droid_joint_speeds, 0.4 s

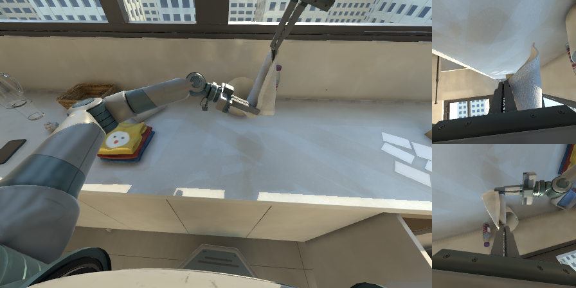R joints 115 31 -75 93 91 -96 81, 673 -122 405, 47 14 -87, 22 94 27, 4. L joints 79 29 -79 94 121 -38 -44, 643 -104 179, 1 -93 -38, 100 2 -1, 3. Torso joints 668. Base. Head 6 48. Camera 135 8 522, 67 7 -74, 10 -99 0

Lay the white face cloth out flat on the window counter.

[-0.03, 0.03, 0.03, 0.00, 0.04, 0.02, 0.29, 0.96, 0.43, 0.15, -0.52, 0.41, -0.48, 0.49, 0.88, 0.97, 0.000, 0.000, 0.000, 0.000, 0.00, 0.00]
